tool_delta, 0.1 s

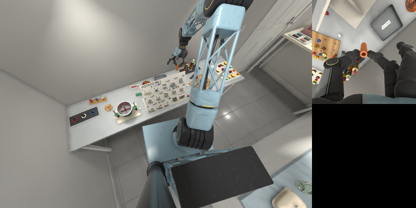R 214 722 796, 0 100 0, -88 0 48, 16, tips 0 -21 175, 30 95 176, 0 18 177, -30 94 176. Base. Camera 983, 0 89 45, 100 0 0

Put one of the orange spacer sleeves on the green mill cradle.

R541543489500501504485t500508497i500500500m500488495r500501500 B500500500
